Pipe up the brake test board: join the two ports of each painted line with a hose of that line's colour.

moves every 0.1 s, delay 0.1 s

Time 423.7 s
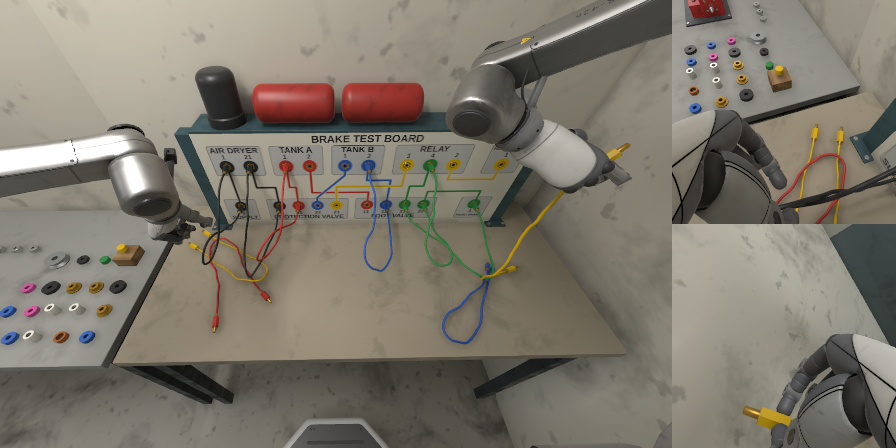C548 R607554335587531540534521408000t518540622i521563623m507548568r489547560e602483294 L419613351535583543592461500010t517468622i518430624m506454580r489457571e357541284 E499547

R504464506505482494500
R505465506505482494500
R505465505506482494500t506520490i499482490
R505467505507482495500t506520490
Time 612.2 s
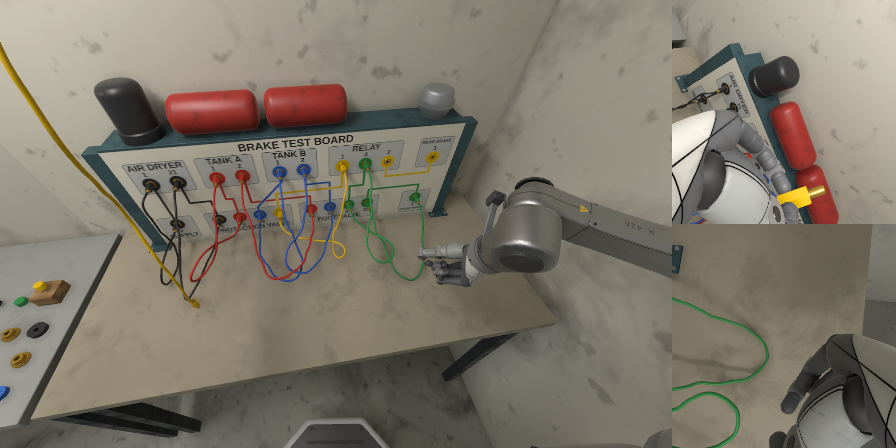C548 R549619329430556544562578499009t517533622i518569624m507547580r489544571e644570272 L419506326576509564554436446002t517462623i520439623m507451568r489453560e347531225 E499547

Lt505491496 B502490495
Lt505491496 B501491495
Lt505491497 B501491495
Lt505491497 B501492496
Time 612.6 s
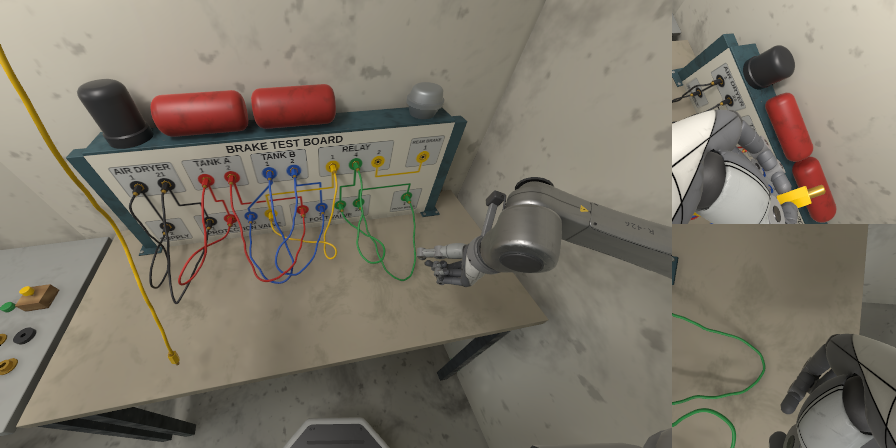C548 R549619329430556544562578499009t517533622i518569624m507547580r489544571e644570272 L419506326576509564554436446002t517462623i520439623m507451568r489453560e347531225 E499547

Lt505490497 B502492497
Lt505490497 B501493497
Lt505490497 B501494497
Lt505491496 B501495497
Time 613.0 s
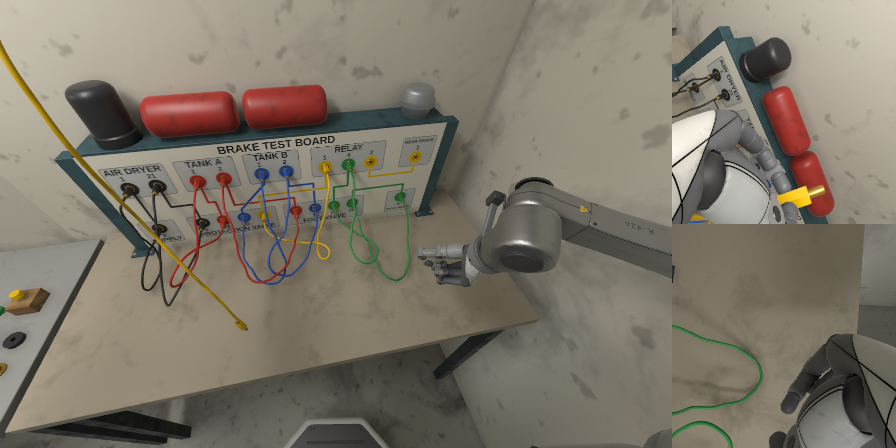C548 R549619329430556544562578499009t517533622i518569624m507547580r489544571e644570272 L419507326576509564554435446002t517462623i520439623m507451568r489453560e347531225 E499547

Lt505491496 B501496498
Lt505491496 B500497498
Lt505490497 B500498499
Lt505490497i500510495
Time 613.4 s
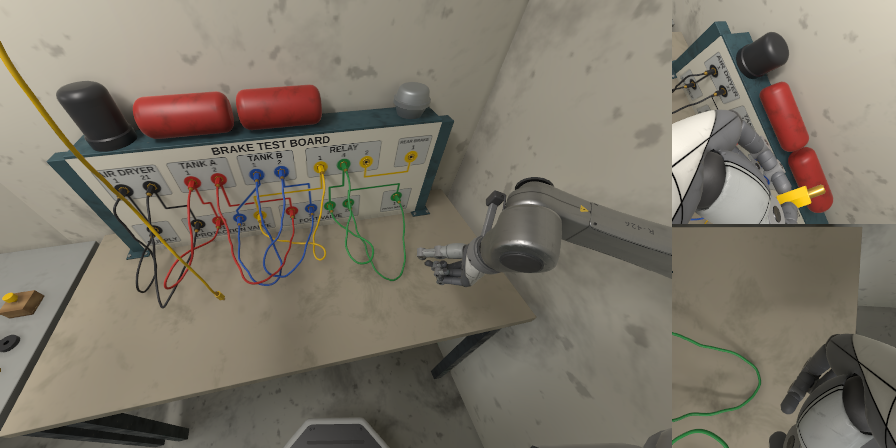C548 R549619329430556544562578499009t517533622i518569624m507547580r489544571e644570272 L419507326576509564554436446002t517463622i520439623m507451568r489453560e347531225 E499547

Lt505490497
Lt505490496i501509495
Lt505490497
Lt505491497
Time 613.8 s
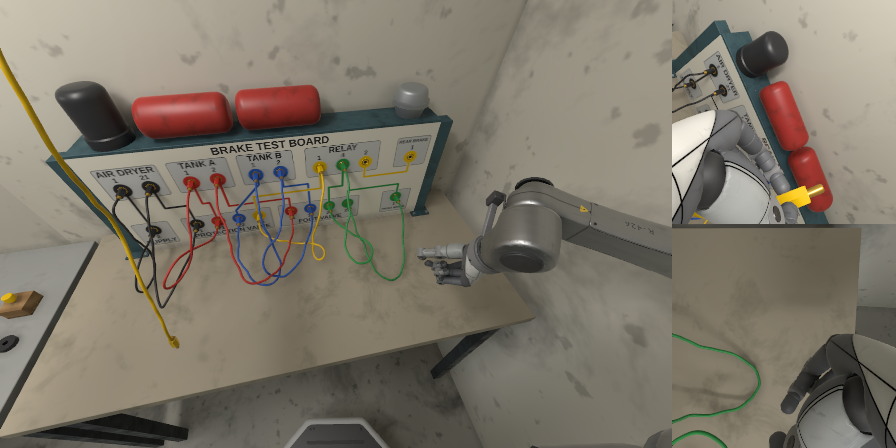C548 R549619329430556544562578499009t517533622i518569624m507547580r489544571e644570272 L419507326576509564554436446002t518462622i519438623m507451568r489453560e347531225 E499547

Lt505491497
Lt505491497
Lt505491497
Lt505491497
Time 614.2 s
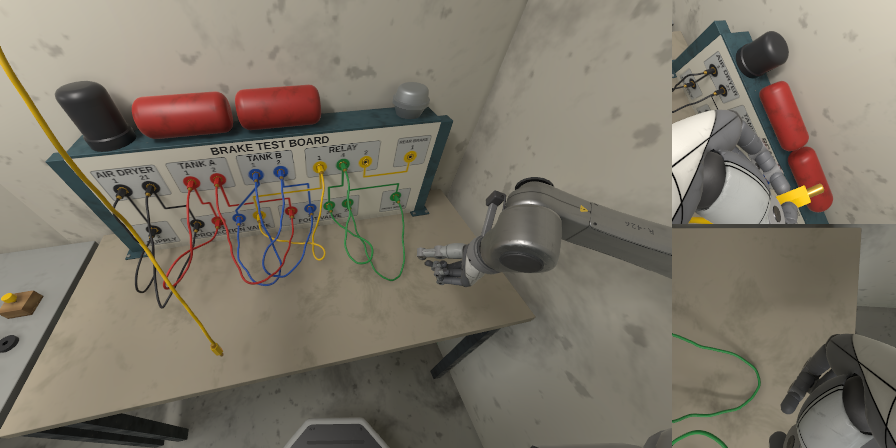C548 R549619329430556544562578499009t517533622i518569624m507547580r489544571e644570272 L419507326576509564554436446002t518462623i519438623m507451568r489453560e347531225 E499547

Lt505491497
Lt505491497
Lt505491497
Lt505491497
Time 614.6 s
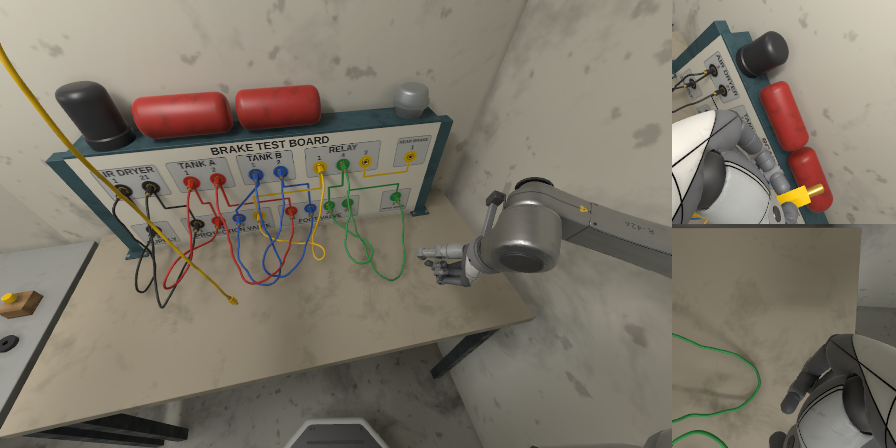C548 R549619329430556544562578499009t517533622i518569624m507547580r489544571e644570272 L419507326576509564554436446002t518462623i519438623m507451568r489453560e347531225 E499547

Lt505491497
Lt505491497
Lt505491497
Lt505491497
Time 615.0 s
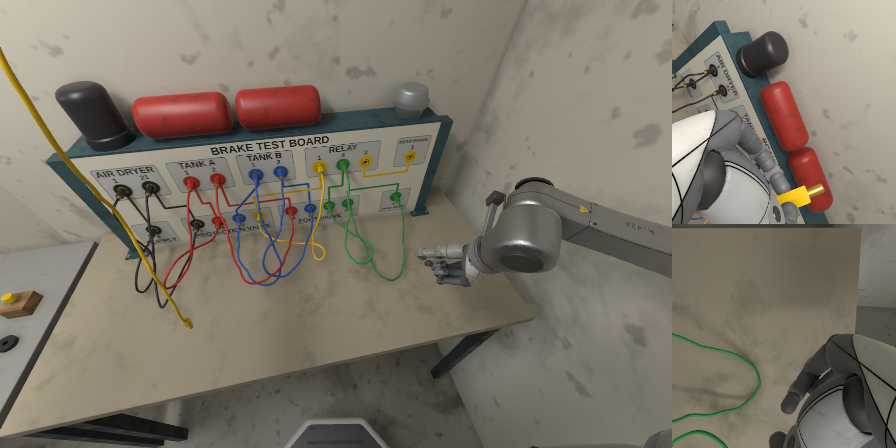C548 R549619329430556544562578499009t517533622i518569624m507547580r489544571e644570272 L419507326576509564554436446002t518462623i519438623m507451568r489453560e347531225 E499547

Lt505491497
Lt505491497
Lt505491497
Lt505491497
